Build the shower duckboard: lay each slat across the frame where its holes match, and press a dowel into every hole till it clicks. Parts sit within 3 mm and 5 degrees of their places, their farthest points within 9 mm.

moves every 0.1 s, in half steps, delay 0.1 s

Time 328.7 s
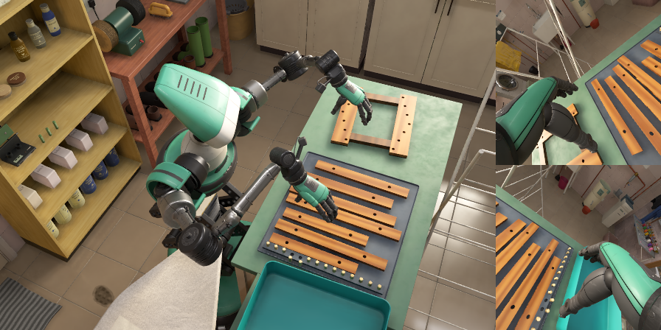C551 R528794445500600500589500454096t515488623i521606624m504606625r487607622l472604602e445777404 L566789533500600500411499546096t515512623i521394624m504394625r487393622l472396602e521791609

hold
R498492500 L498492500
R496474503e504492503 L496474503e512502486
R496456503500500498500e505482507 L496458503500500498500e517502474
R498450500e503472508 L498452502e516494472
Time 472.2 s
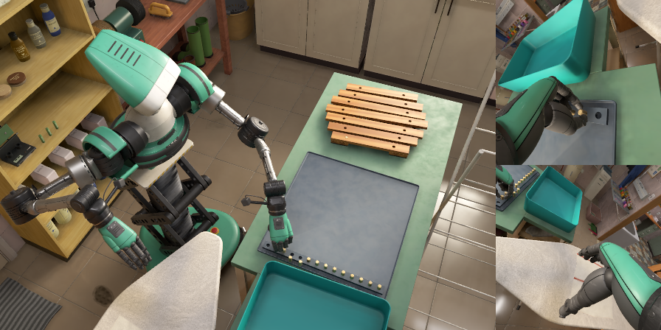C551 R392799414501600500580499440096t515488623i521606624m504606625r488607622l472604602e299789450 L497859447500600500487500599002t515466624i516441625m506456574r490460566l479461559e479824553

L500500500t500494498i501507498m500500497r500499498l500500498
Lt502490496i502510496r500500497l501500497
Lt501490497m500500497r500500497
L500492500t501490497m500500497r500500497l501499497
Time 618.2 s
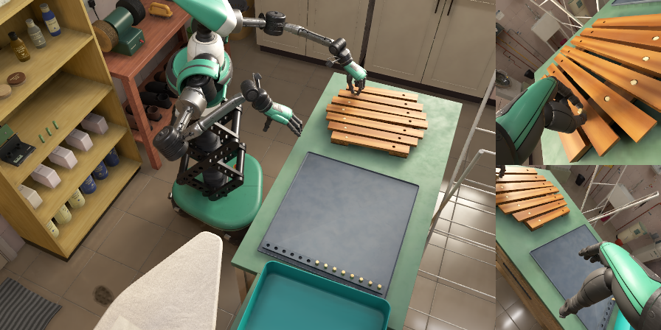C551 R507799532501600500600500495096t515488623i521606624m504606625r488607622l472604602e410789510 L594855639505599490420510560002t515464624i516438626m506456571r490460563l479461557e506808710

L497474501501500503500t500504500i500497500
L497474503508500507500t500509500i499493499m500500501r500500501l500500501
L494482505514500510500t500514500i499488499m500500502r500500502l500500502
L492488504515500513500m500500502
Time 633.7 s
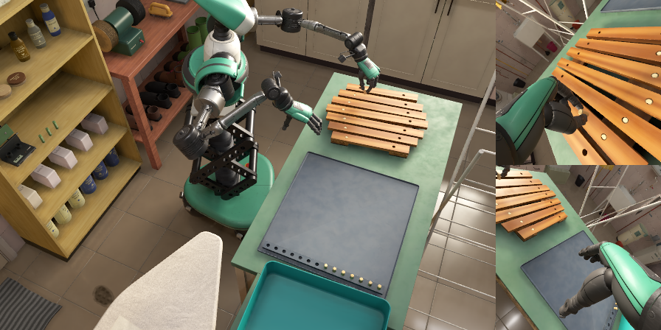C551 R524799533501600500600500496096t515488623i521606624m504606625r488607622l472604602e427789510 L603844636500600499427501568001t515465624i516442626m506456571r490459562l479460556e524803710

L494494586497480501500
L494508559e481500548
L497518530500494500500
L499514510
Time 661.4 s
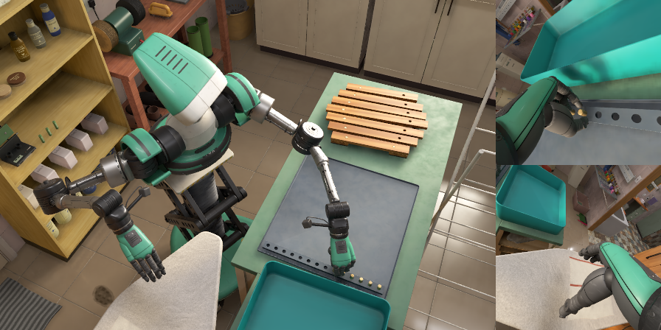C551 R405799405501600500567499426096t515488623i521606624m504606625r488607622l472604602e321789458 L546859424500600500488500599009t515470624i516436625m506457574r490460566l478461560e530812531

Lt500497500i500503500
Lt500495500i500505500
Lt500495500i500505500
Lt500495500i500505500
Lt500497499i500503499m500500499r500500499l501500499
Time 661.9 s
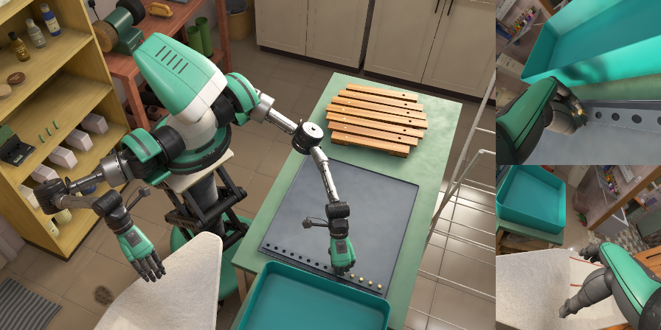C551 R405799405501600500567499426096t515488623i521606624m504606625r488607622l472604602e321789458 L546859424500600500488500599002t515466625i516441626m506457574r490460566l478461560e530812531

Li501503499m500500498r500500498l501500498
L500498500t500497499i501504499m500500497
L500486500r500499498l500499498e505488502
L500472500m500500498
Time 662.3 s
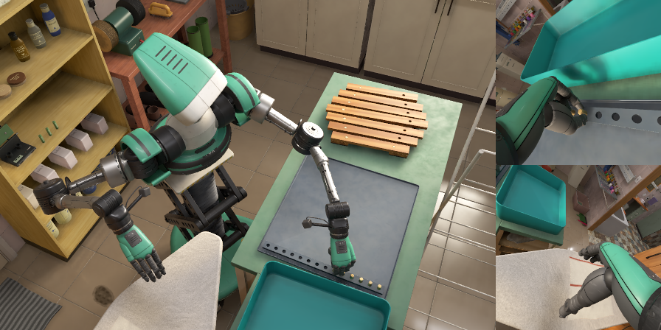C551 R405799405501600500567500426096t515488623i521606624m504606625r488607622l472604602e321789458 L546858424500600500488500599001t515465624i516442626m506456572r490460564l479461558e530811531

L501454502i500503499
L498444501
L500446500
L500460500
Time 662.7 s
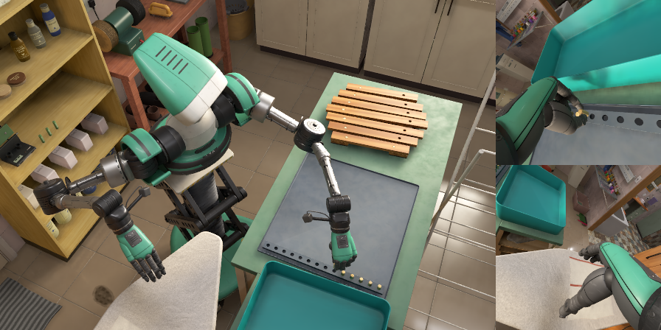C551 R405799405501600500567499426096t515488623i521606624m504606625r488607622l472604602e321789458 L546848424500600500488500599001t515465624i516442625m506456571r490459563l479460557e532807531

L500478500
hold
hold
hold
L508498516500496500500
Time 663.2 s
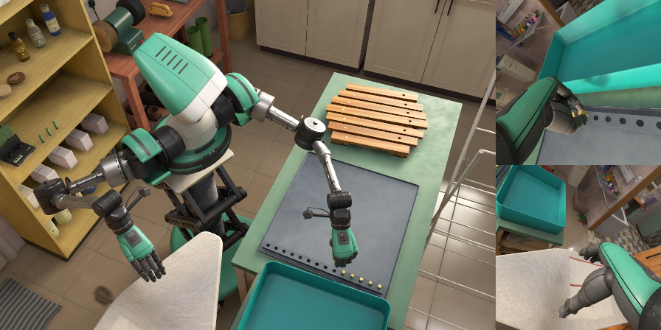C551 R405799405501600500567499426096t515488623i521606624m504606625r488607622l472604602e321789458 L546846424500600500488500599001t515465624i516442625m506456571r490459563l479460557e532806530

L519498535500494500500
L534498559500492500500
L545498576500488500500
L553498590500486500500e528498587
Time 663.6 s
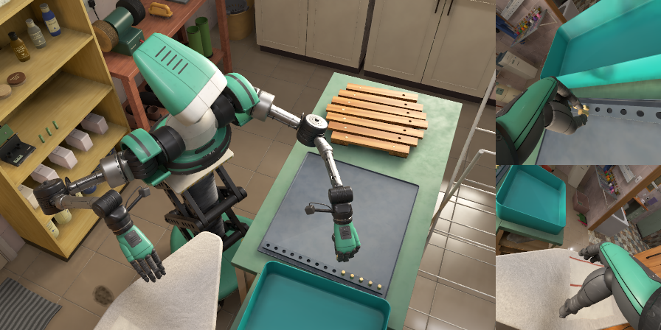C551 R405799405501600500567500426096t515488623i521606624m504606625r488607622l472604602e321789458 L551845432500600500483500599001t515465624i516442625m506456571r490459563l479460557e536807541

L554498596500486500500
L555498598501484502500
L555498598501484502500
L556498597501484502500
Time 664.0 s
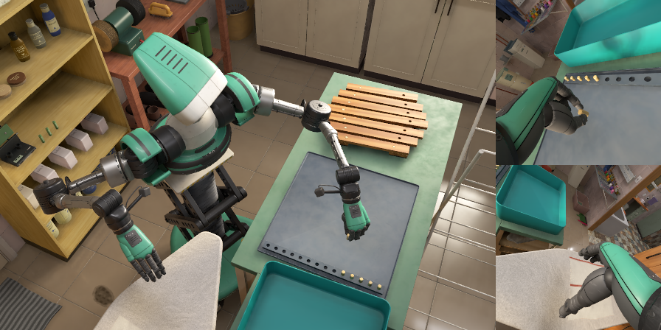C551 R405799405501600500567500426096t515488623i521606624m504606625r488607622l472604602e321789458 L563845453500600499472500596001t515465624i516442625m506456571r490459563l479460557e540807561

L556498597500486500500
L556498597500486500500
L556498597501484502500e494478578
L554498596501484502500e491474573
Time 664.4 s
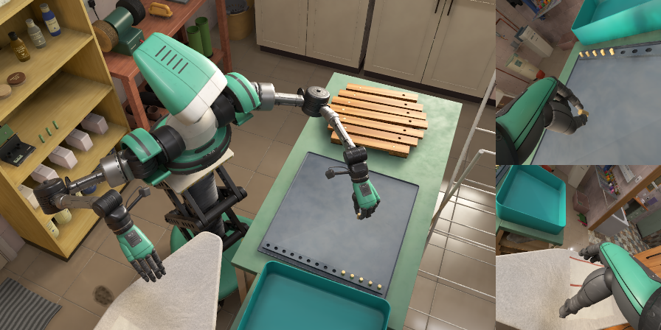C551 R405799405501600500567500426096t515488623i521606624m504606625r488607622l472604602e321789458 L574845473500600499462501592001t515465624i516442625m506456571r490459563l479460557e540804578

L554498596501486502500
L555498598501486502500
L556496597500484500500
L556498597500484500500
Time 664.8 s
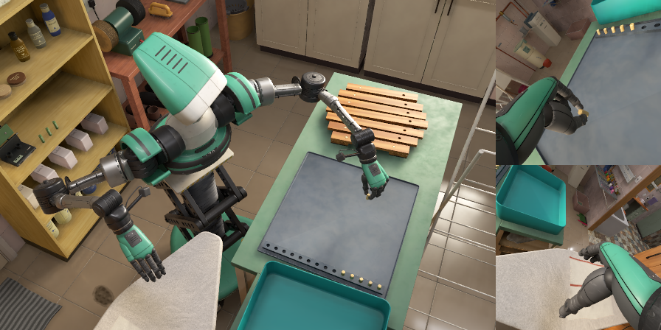C551 R405799405501600500567500426096t515488623i521606624m504606625r488607622l472604602e321789458 L586844494499600499452500587001t515465624i516442625m506456571r490459563l479460557e537799592

L556498597500484500500
L556498597500484500500
L555498595503484501500
L556498597503484501500
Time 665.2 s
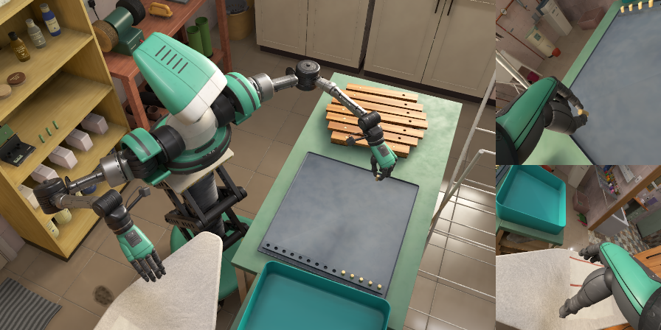C551 R405799405501600500567499426096t515488623i521606624m504606625r488607622l472604602e321789458 L598844514499600499442500581001t515465624i516442625m506456571r490459563l479460557e533794602

L556498597500486500500
L555498598500486500500
L555498598500484500500t501496499r500500499
L556498597500484500500
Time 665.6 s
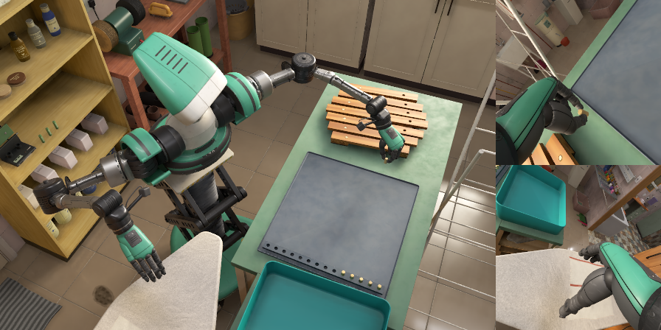C551 R405799405501600500567499426096t515488623i521606624m504606625r488607622l472604602e321789458 L609843535499600499433500574001t515465624i516442625m506456571r490459563l479460557e529790607

L556498597500484500500
L555498595500484500500
L554498596500484500500
L550502589500486500500
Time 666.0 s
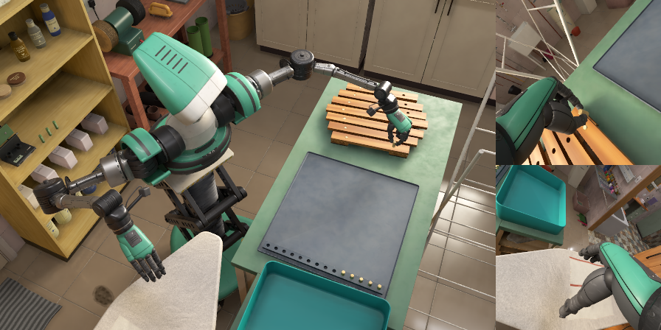C551 R405799405501600500567499426096t515488623i521606624m504606625r488607622l472604602e321789458 L621843555499600498425500566001t515465624i516442625m506456571r490459562l479460557e529790608

L543506577500488500500
L528516548502492499500
L515520524502496499500
L505516509
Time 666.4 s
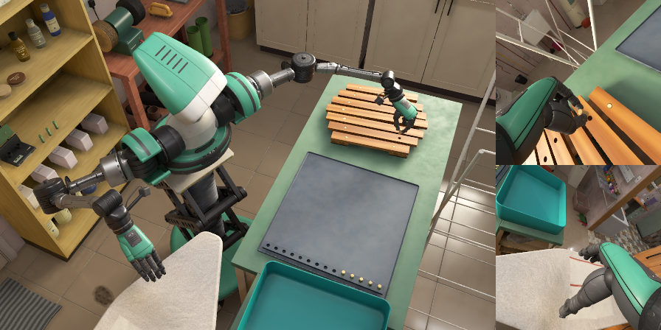C551 R405799405501600500567499426096t515488623i521606624m504606625r488607622l472604602e321789458 L629845569499600498420500560001t515465624i516442625m506456571r490459562l479460557e531792605

hold
hold
hold
L502512499501500497500
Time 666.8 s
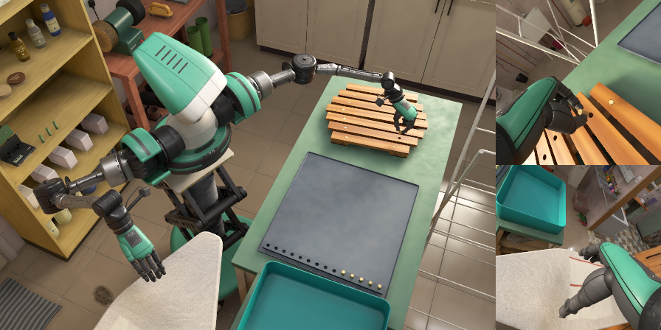C551 R405799405501600500567499426096t515488623i521606624m504606625r488607622l472604602e321789458 L629847570499600499420500560001t515465624i516442625m506456571r490459562l479460557e531792605

L503524496500500496500
L503528496
L500522500
L500516500
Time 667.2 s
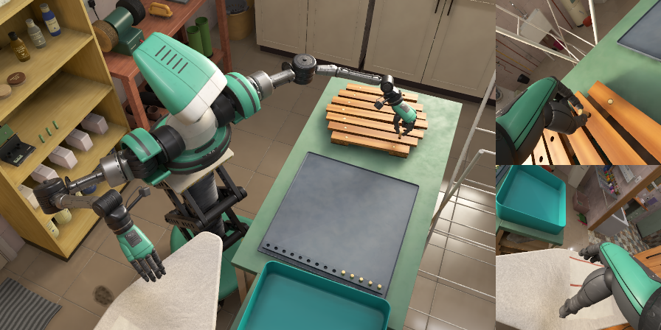C551 R405799405501600500567499426096t515488623i521606624m504606625r488607622l472604602e321789458 L630851569501600499420502560001t515465624i516442626m506456571r490459562l479460557e531793605

L500512500
hold
hold
hold
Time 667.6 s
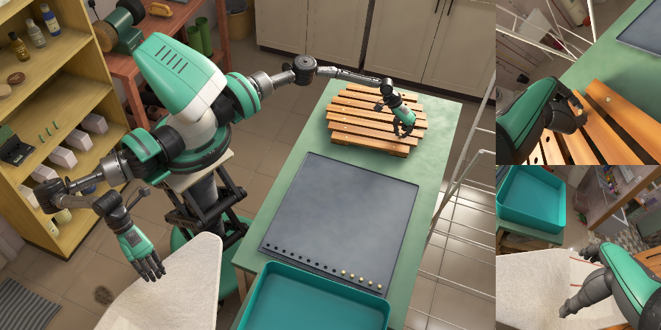C551 R405799405501600500567499426096t515488623i521606624m504606625r488607622l472604602e321789458 L630853569501600498420502560001t515465624i516442625m506456571r490459562l479460557e531794605

L498506501
L498512501
L501510502
hold
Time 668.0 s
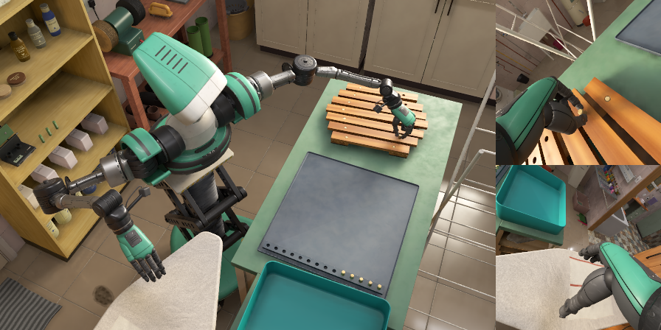C551 R405799405501600500567499426096t515488623i521606624m504606625r488607622l472604602e321789458 L630855569501600499420502560001t515465624i516442626m506456571r490459562l479460557e531794605

hold
hold
L499498498t500498500i500501500
L499496498t501500500i500501500
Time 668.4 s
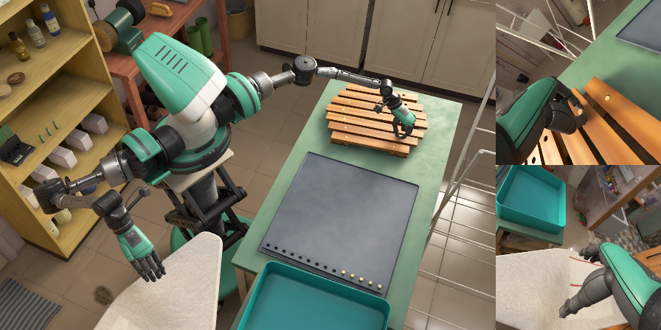C551 R405799405501600500567499426096t515488623i521606624m504606625r488607622l472604602e321789458 L630855569501600499420502560001t516465624i516442626m506456571r490459562l479460557e531794604

Lt500501500i500499500
L500496500t500502500i500498500
L498484501t500502500i500497500
L499472503501500502500t500503500i500497500
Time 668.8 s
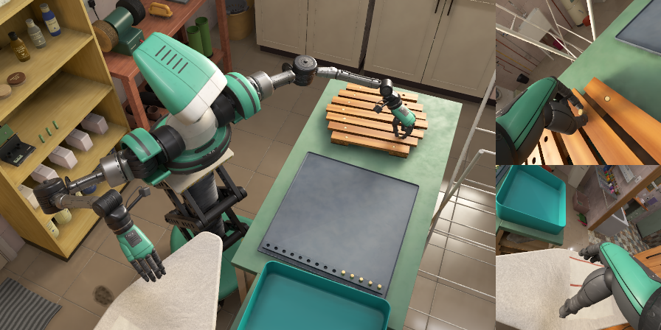C551 R405799405501600500567499426096t515488623i521606624m504606625r488607622l472604602e321789458 L630854569501600499420502560003t516467625i516441626m506456571r490459562l479460557e531794605

L494472506506500506500t499508500i499491500m500500501r500500501l500500501
L486480508510500510500t499513500i499487500m500500502r500500502
L484486508511500512500m500500502l500500502
L489490508508500511500t500506500m500500502r500500502
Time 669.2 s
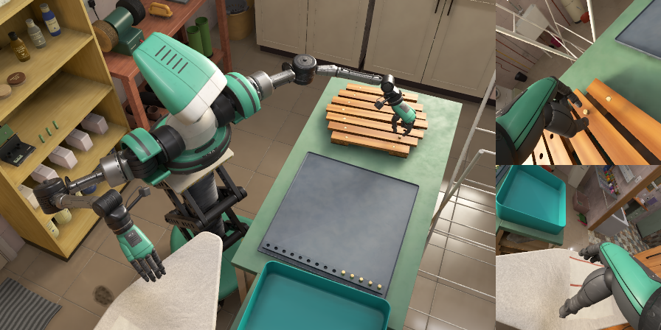C551 R405799405501600500567499426096t515488623i521606624m504606625r488607622l472604602e321789458 L628849570496600503420495560019t515477625i515430626m506456572r490459564l479460558e531793605

L493494504
Lm500500501l500501501
Lr500501501
hold
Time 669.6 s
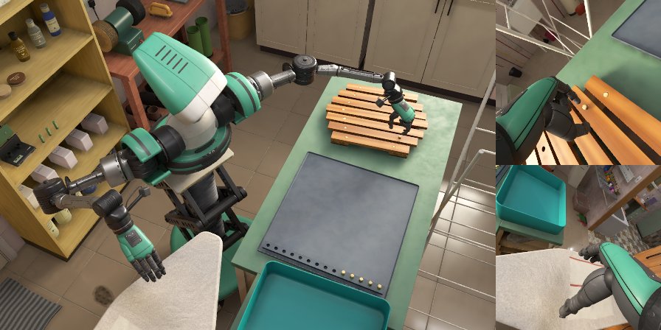C551 R405799405501600500567499426096t515488623i521606624m504606625r488607622l472604602e321789458 L626848571492600506420490560024t515481625i515426626m506456574r490460566l478461560e531793604

L499500503
L494510506
L487520509
L489524508
L496524505
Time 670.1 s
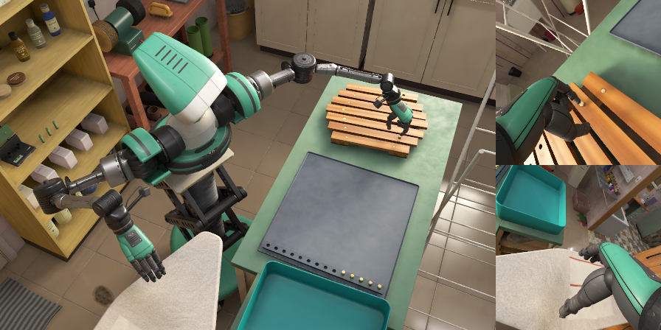C551 R405799405501600500567499426096t515488623i521606624m504606625r488607622l472604602e321789458 L624851573492600506420490560024t515481625i515426626m506456574r490460566l478461560e530792606

L501528502
L501540502503500501500i500499500
L499548503i500498500
L499552507
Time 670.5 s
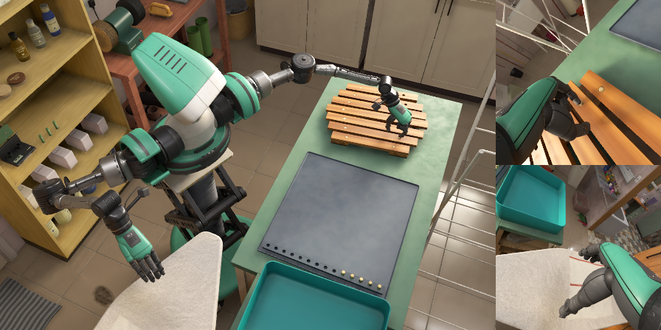C551 R404799405501600500567499426096t515488623i521606624m504606625r488607622l472604602e321789458 L625854572495600504420493560023t515481625i515429624m506456574r490460566l478461560e530792606

L499552512i499495501
L500550516i499494502
L499544514i499494502
hold
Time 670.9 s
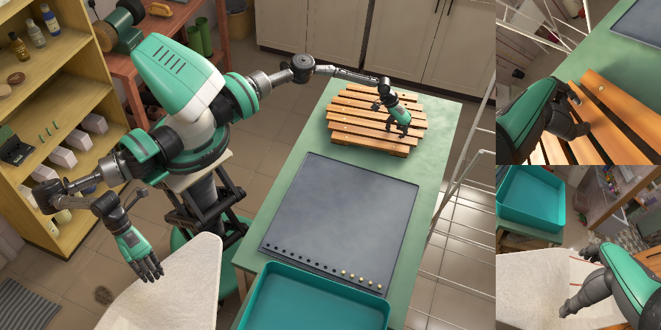C551 R404799405501600500567499426096t515488623i521606624m504606625r488607622l472604602e321789458 L625855573496600503420495560023t515481625i516428624m506456574r490460566l478461560e530793606

Li498493503
hold
L498542510t500496500i498496502
L499528507t500494500i499503501
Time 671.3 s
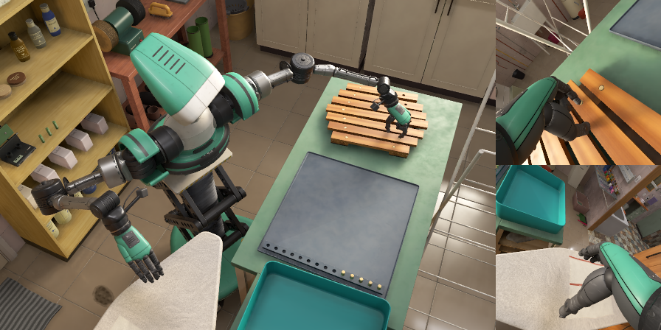C551 R404799405501600500567499426096t515488623i521606624m504606625r488607622l472604602e321789458 L625855573496600503420495560023t515480625i516427625m506456574r490460566l478461560e530793606

L499506503506500508500t500494500i499505500
L502474495501500502500t500495500
L500444479495502491500t500495500i500508500
L482442444494506489500t500497499i500504499
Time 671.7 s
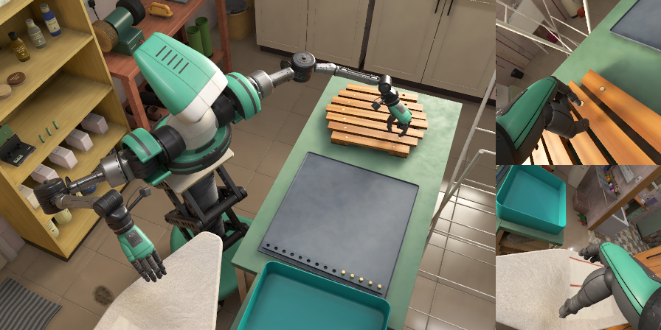C551 R406799405500600500567500426096t515488623i521606624m504606625r488607622l472604602e322789458 L626850572497600502420496560013t515473625i515432626m506456574r490460566l478461560e528790609

L459466415496510493500t500492498i501509498m500500498r500499498l501500498
L451488399497510499500t500499500i500502500m500500501r499500500l501500500
L453500398498512501500m500500501
L453504398500512500500r500500501l500500501
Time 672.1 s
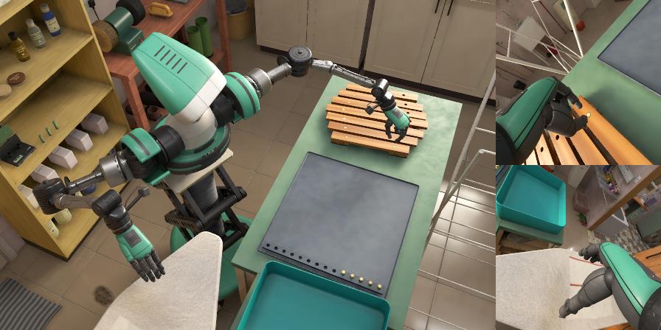C551 R405799405501600500567499426096t515488623i521606624m504606625r488607622l472604602e321789458 L616845552500600500425500566008t515469624i515437625m506456574r490460566l479461559e527787610

L451502399500512500500i500499500
L448498399498512501500
L448500399498512501500
L448502399500512500500
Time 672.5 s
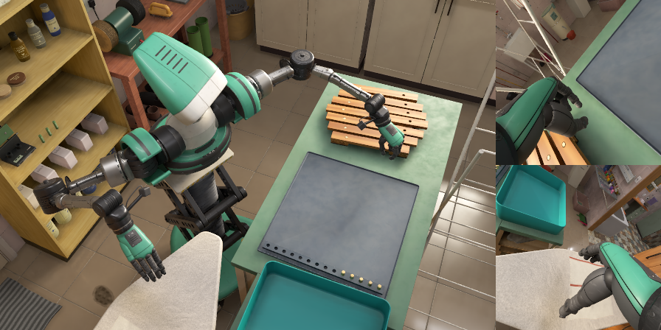C551 R405799405501600500567499426096t515488623i521606624m504606625r488607622l472604602e321789458 L606846531500600500431500573009t515470624i515436625m506456574r490460566l479461560e530791607

L451502399500512500500
L451500399500512500500
L451500399500512500500
L449500400500512500500e522530448
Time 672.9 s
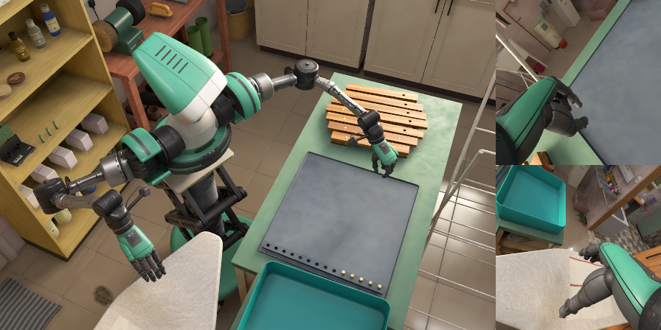C551 R405799405501600500567499426096t515488623i521606624m504606625r488607622l472604602e321789458 L595846509500600501438500578009t515470624i515436625m506456574r490460566l479461560e534798598

L448500399500512500500
L451500399498512501500
L449502400498512501500
L449502400500510500500
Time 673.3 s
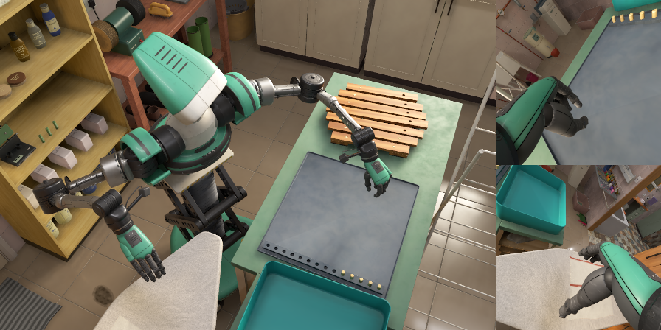C551 R405799405501600500567500426096t515488623i521606624m504606625r488607622l472604602e321789458 L585846488500600500445500583009t515470624i515436625m506456574r490460566l479461560e538805585

L449502400500510500500
L451500399500512500500
L451500399500512500500e506512418
L448502399500512500500
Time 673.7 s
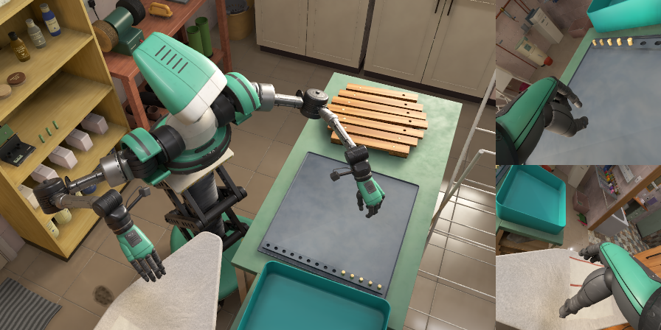C551 R405799405501600500567499426096t515488623i521606624m504606625r488607622l472604602e321789458 L574846466500600501452499588009t515470624i515436625m506456574r490460566l479461560e540809568

L449500400499512498500
L449500400497512499500
L449500400498512501500
L450500398500512500500
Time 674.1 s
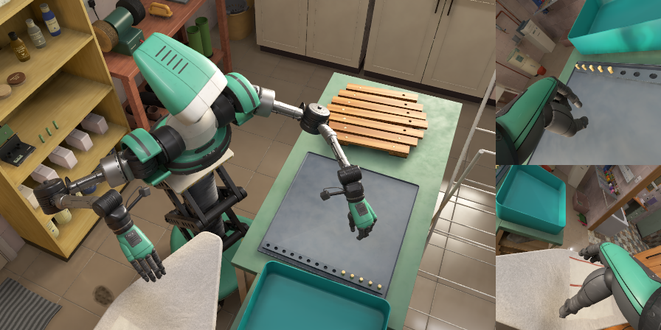C551 R405799405501600500567499426096t515488623i521606624m504606625r488607622l472604602e321789458 L564847445500600500460499592009t515470624i515436625m506456574r490460566l479461560e537811549

L449502400500510500500
L454504409499510498500
L460506421499510498500
L474516448
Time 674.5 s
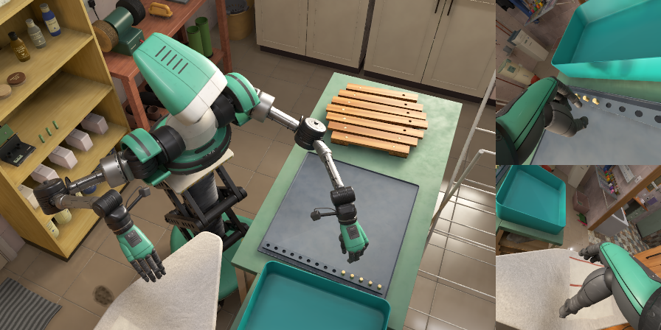C551 R405799405501600500567499426096t515488623i521606624m504606625r488607622l472604602e321789458 L554848426500600501467499594009t515470624i515436625m506456574r490460566l479461560e531810530

L486522474
L496518493
hold
hold
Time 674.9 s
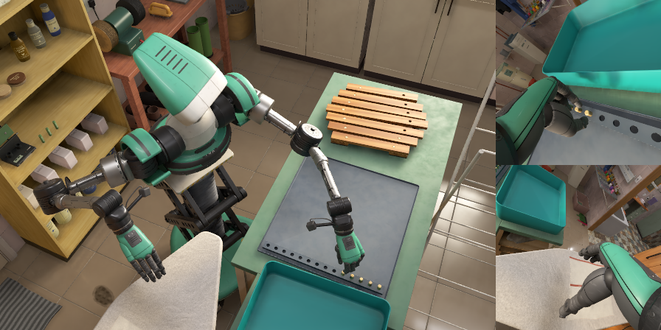C551 R405799405501600500567499426096t515488623i521606624m504606625r488607622l472604602e321789458 L552851422500600501468499595009t515470624i515436625m506456574r490460566l479461560e528810527

hold
L503510496498502501500
L505524493
L505532493
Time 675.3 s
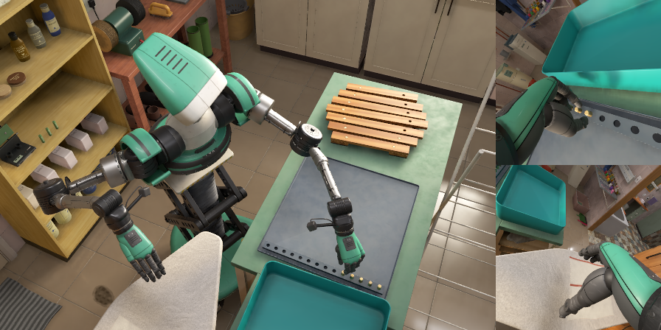C551 R405799405501600500567499426096t515488623i521606624m504606625r488607622l472604602e321789458 L553853421500600500469500595009t515470624i515436625m506456574r490460566l479461560e528811527

L504530495e495504496
L504526498e497502499
L502518499
L500512500
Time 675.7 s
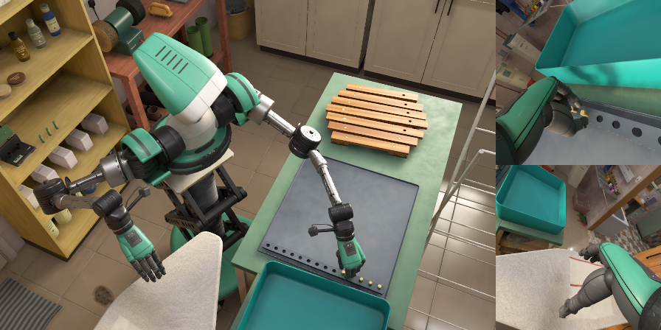C551 R405799405501600500567499426096t515488623i521606624m504606625r488607622l472604602e321789458 L553859421500600500469500595009t515470624i515436625m506456574r490460566l479461560e527812526

hold
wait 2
Lt500495500i500505500
hold
Lt500495500i500505500
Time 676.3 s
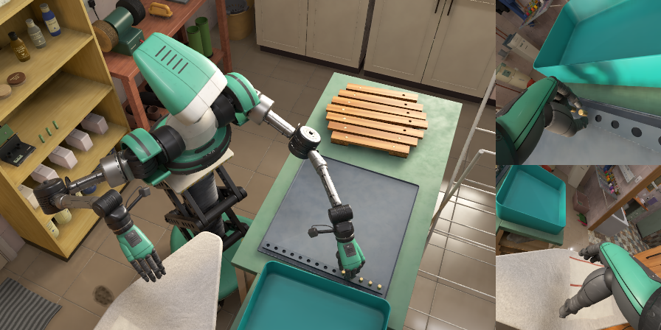C551 R405799405501600500567499426096t515488623i521606624m504606625r488607622l472604602e321789458 L553859421500600500469500595006t515468624i515438626m506456574r490460566l479461560e527812526

Lt500498499i500503499
Lt500497499i500504499m500500498r500500498l500500499
Lm500500497l500499498
L498492501m500500497r500500497
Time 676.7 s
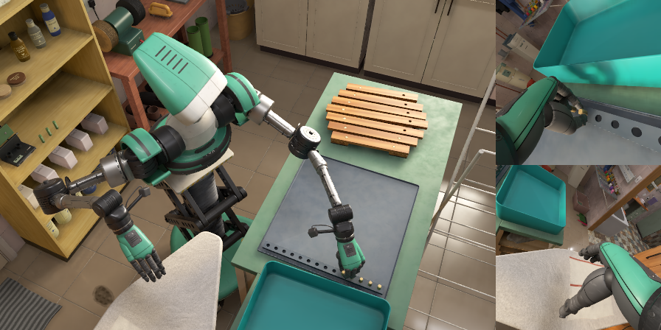C551 R405799405501600500567499426096t515488623i521606624m504606625r488607622l472604602e321789458 L553859421500600500469500595001t515465624i516442625m506456573r490460565l479461559e527812526

L498480501l500500498
L500462500m500500499
L500448500
L500444500
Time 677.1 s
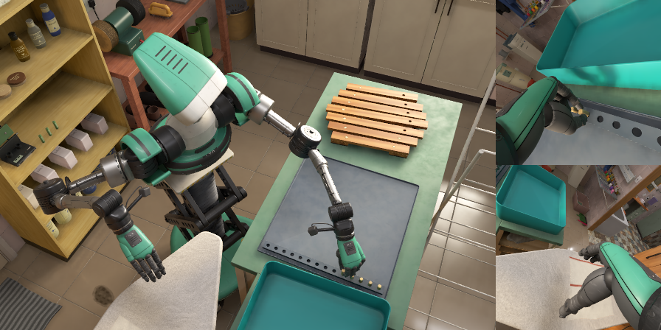C551 R405799405501600500567500426096t515488623i521606624m504606625r488607622l472604602e321789458 L553854421500600500468500595001t515466624i516442625m506456571r490460563l478461557e528810526

L501452502
L501468502
hold
L500496500
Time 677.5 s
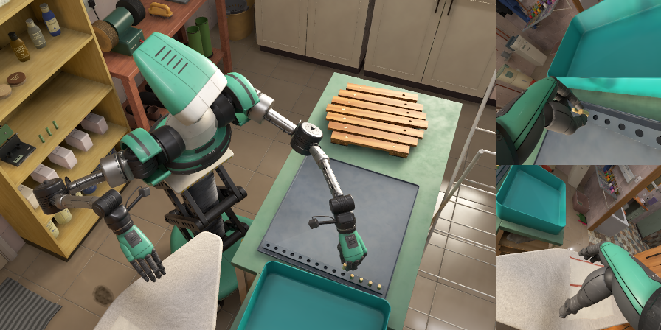C551 R405799405501600500567499426096t515488623i521606624m504606625r488607622l472604602e321789458 L553845421500600500468500595001t515466624i516442625m507456571r490460563l478461557e528807526

hold
hold
B500502502
B498509507
B496518514
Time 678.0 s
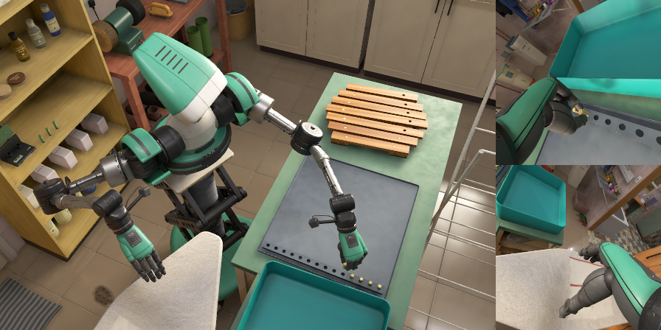C551 R406799405501600500567499426096t515488623i521606624m504606625r488607622l472604602e323789458 L554845421500600500468500595001t515466624i516442625m507456571r490460563l478461557e529807528

B494527521
B492535528
B491543534
B489548539
